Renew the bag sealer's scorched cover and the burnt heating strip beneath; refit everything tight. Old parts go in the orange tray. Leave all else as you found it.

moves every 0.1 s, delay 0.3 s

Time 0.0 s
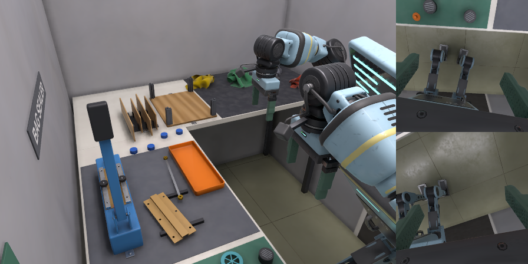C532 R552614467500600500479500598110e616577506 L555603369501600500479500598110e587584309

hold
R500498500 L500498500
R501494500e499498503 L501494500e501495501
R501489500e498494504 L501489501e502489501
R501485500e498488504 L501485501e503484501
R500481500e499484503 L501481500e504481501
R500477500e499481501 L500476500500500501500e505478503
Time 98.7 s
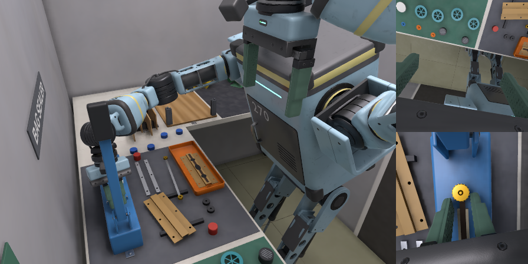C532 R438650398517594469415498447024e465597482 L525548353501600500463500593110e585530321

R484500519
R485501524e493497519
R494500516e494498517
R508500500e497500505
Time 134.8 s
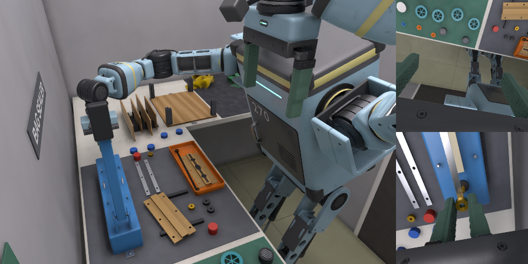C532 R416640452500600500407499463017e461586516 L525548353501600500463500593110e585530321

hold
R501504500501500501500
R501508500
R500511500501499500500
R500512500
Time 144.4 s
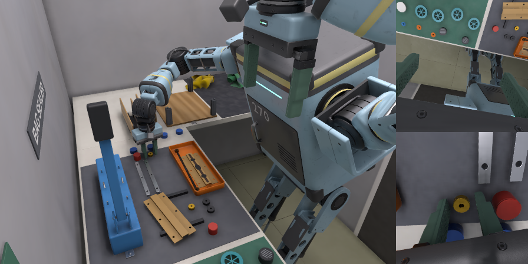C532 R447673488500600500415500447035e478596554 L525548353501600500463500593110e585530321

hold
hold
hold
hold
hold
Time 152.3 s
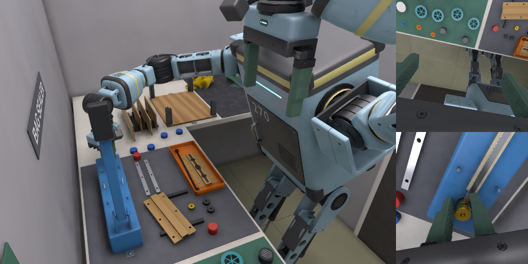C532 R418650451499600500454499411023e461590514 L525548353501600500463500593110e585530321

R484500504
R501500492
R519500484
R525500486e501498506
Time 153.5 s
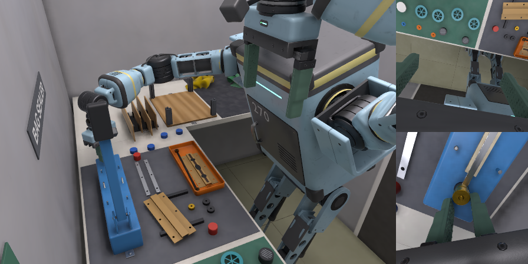C532 R413650454499600500453499412023e461590515 L525548353501600500463500593110e585530321

R513499497
R500500507
R486501513
R482501511
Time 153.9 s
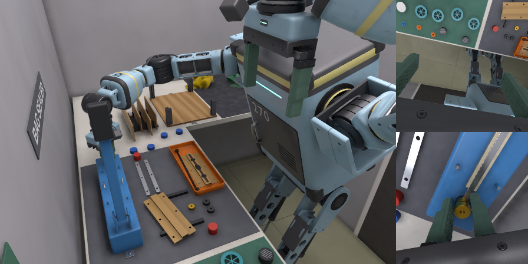C532 R418650451499600500453499411023e461590514 L525548353501600500463500593110e585530321

R487501502
R499500493
R514499487e500497499
R519499489e500497505
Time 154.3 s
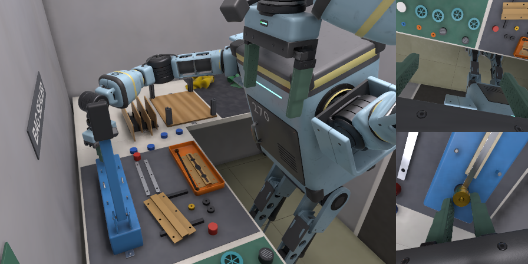C532 R413650454499600499453499412023e461590515 L525548353501600500463500593110e585530321

R513499497e501498509
R501500507
R486500513
R485501510
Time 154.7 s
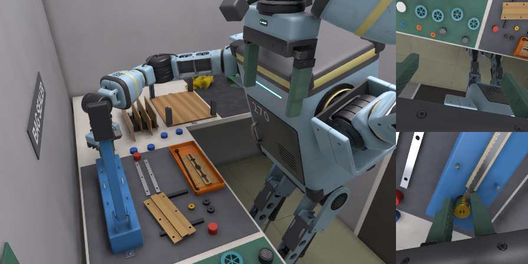C532 R418650451499600500453499412023e461590514 L525548353501600500463500593110e585530321

R497501501
R505501495
hold
hold
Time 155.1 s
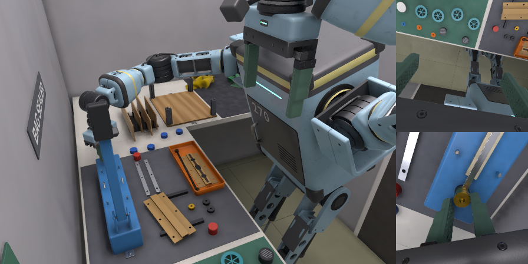C532 R415650454499600499453499412024e461589515 L525548353501600500463500593110e585530321

hold
hold
R500500500500500500477
hold
hold
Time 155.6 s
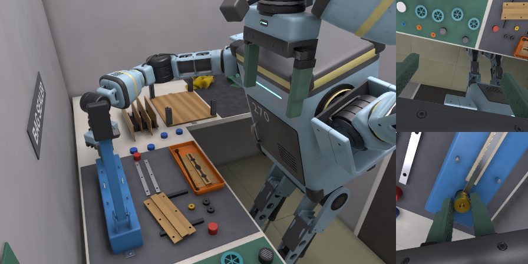C532 R416650452499600500453499412023e461590515 L525548353501600500463500593110e585530321

hold
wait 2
R500500500500521500500
R500500500500542501500
R500500500500550501500e501500500
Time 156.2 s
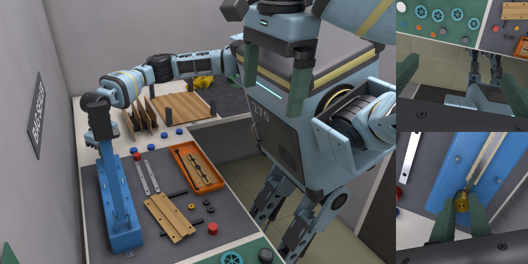C532 R416650452499600500453499412018e461590515 L525548353501600500463500593110e585530321

R500500500499553501500
R500500500499552501500
R500500500500547501500
R500500500500528500500
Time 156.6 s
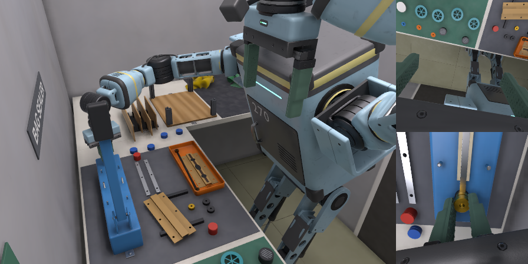C532 R416650452499600500416499446018e461590515 L525548353501600500463500593110e585530321

R500500500500510500500
Re499496501
hold
hold
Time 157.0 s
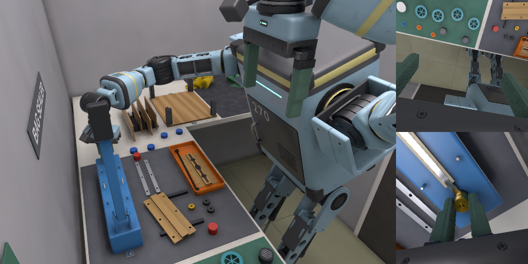C532 R416650452499600500400499505018e462592515 L525548353501600500463500593110e585530321

R500500500500518500500
R500500500500537501500
R500500500500543501500
R500500500500540501500
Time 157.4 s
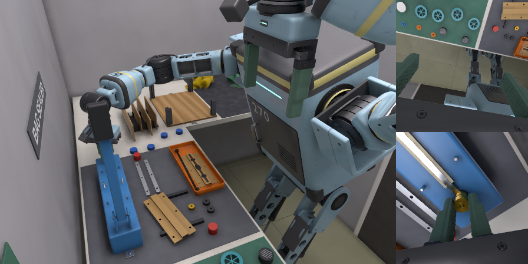C532 R416650452499600500400499509018e461591515 L525548353501600500463500593110e585530321

R500500500500525500500
R500500500500510500500
hold
hold
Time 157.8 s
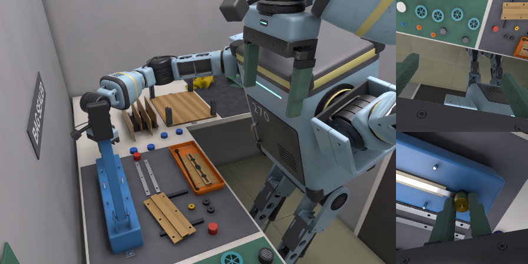C532 R416650452499600500421499561018e461592515 L525548353501600500463500593110e585530321

R500500500500518500500e500497500
R500500500500531501500
R500500500500523501500
hold
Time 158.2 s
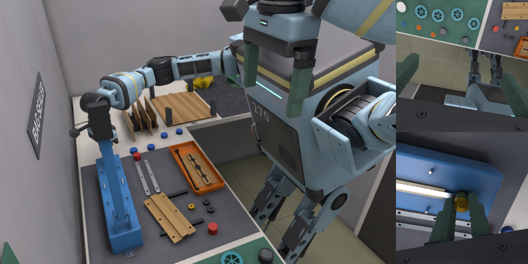C532 R416650452499600500426499567019e461592515 L525548353501600500463500593110e585530321

R500500500500503500500
hold
R500500500500502500511
hold
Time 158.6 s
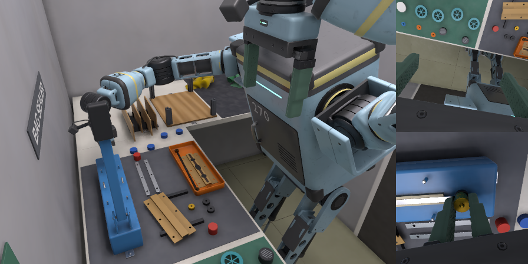C532 R416650452499600500448500585019e461592515 L525548353501600500463500593110e585530321

hold
hold
hold
hold
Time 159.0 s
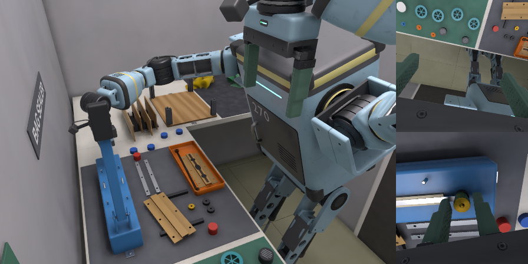C532 R416650452499600500449500586030e461592515 L525548353501600500463500593110e585530321

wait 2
R500494500
R500487499500499500500
R501478499499495499500
R505475497497490499505
R516482491497486499500
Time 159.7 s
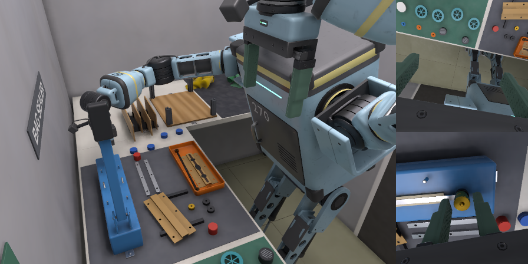C532 R416649452499600500449500586030e461592515 L525548353501600500463500593110e585530321

R528493485496483499500
R535500481496483499500e501501507
R538503480496483499500
R539504479496483499500
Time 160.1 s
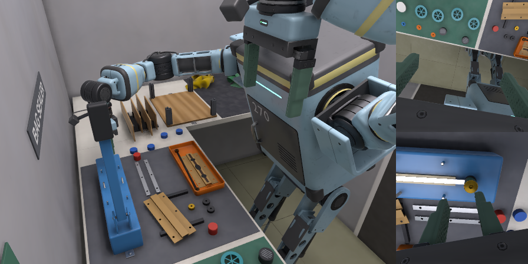C532 R421640450500600496435503576035e461588517 L525548353501600500463500593110e585530321

R539505480495483500500
R538505479495483500500
R539505480495483500500
R539504479495484500500
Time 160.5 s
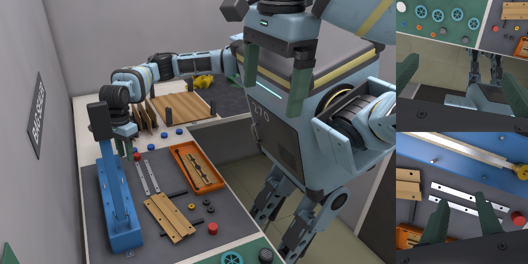C532 R438641441503599490418508556035e462590519 L525548353501600500463500593110e585530321

R539505479495484500500e500504492
R538505479495483501500
R539504479495483501500
R540505480495483501500
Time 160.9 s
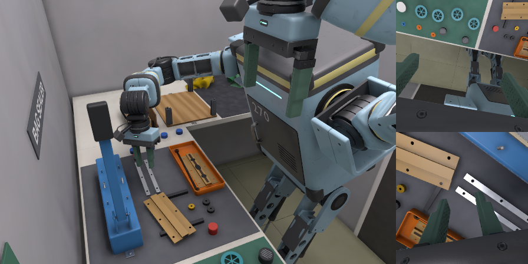C532 R456644433506599484406511533035e462594518 L525548353501600500463500593110e585530321

R538505480495484502500
R536507480494484502500
R533509482494484502500
R529515486494483503500
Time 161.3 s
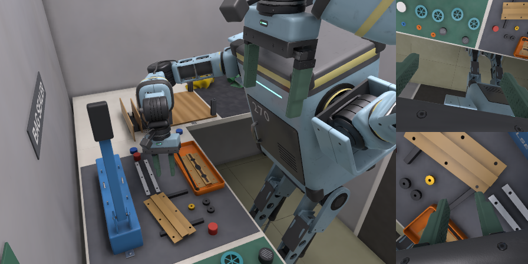C532 R473646424508597478401510506035e462596513 L525548353501600500463500593110e585530321

R523521489494484503500
R515526492495485503500
R509526495495487503500e503512500
R504522498497491502500
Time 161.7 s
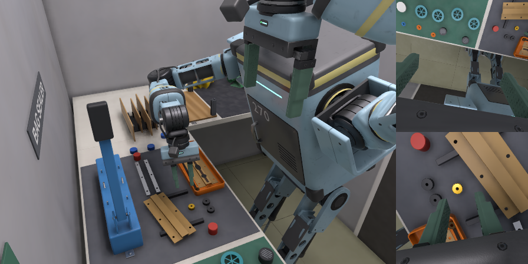C532 R486650417510596473402506483035e463601507 L525548353501600500463500593110e585530321

R501514500498494501500
R500506500
hold
hold
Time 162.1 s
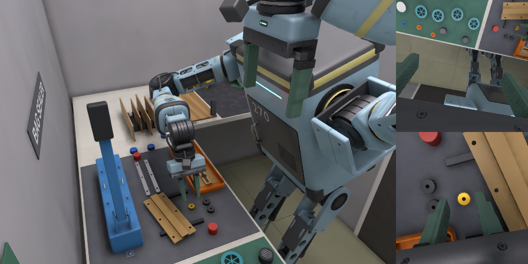C532 R491662415512594469407500464035e465607506 L525548353501600500463500593110e585530321

R500500500
R500501500
R500505500
R500509501
R500515501
R500520501
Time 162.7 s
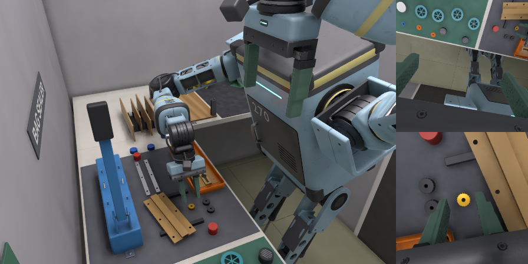C532 R491663415513594468407500462035e465608507 L525548353501600500463500593110e585530321

R501518500
R500512500
R500506500
hold
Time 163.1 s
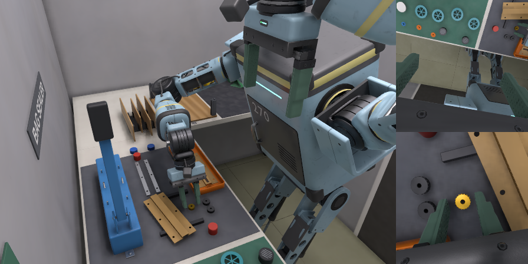C532 R491670415513594468407500462035e466611507 L525548353501600500463500593110e585530321

R500500500
R500500500500500500465
hold
hold
hold
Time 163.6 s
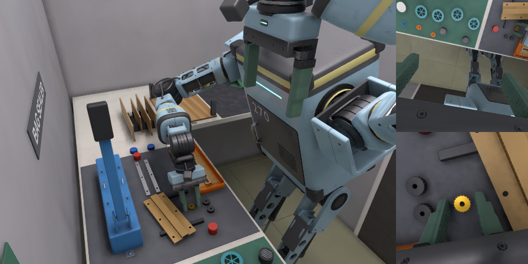C532 R491672415513594468407500462035e467613507 L525548353501600500463500593110e585530321

hold
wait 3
R500493500
R500485500
R499473500500498500500
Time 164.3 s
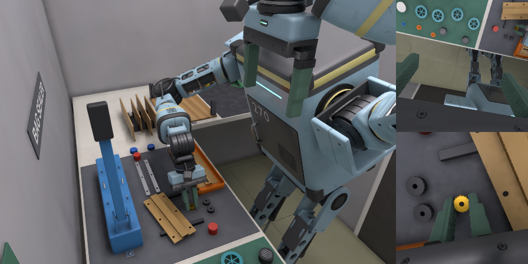C532 R491672415513594468407500462018e467613507 L525548353501600500463500593110e585530321

R499462500500495500500
R493454499500492500500e491471497
R486453499501491500500
R473459499501491500500
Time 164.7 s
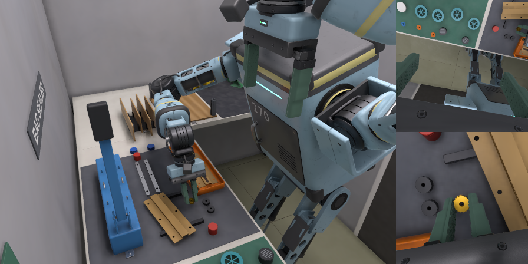C532 R491663415513594468408500460018e466610507 L525548353501600500463500593110e585530321

R462468498500490500500
R454474497500490500500
R451480496500491500500
R452486490499491501500
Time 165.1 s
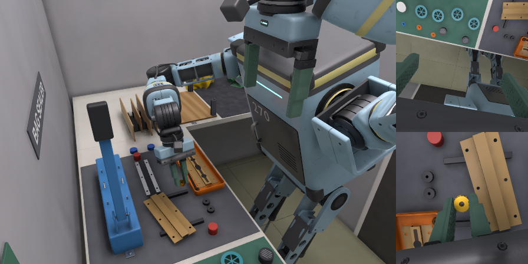C532 R482645415517594471415500448018e462598507 L525548353501600500463500593110e585530321

R454490483499491501500
R458494476500492501500
R462498472500493501500e504491456
R468503473500493501500e507492456
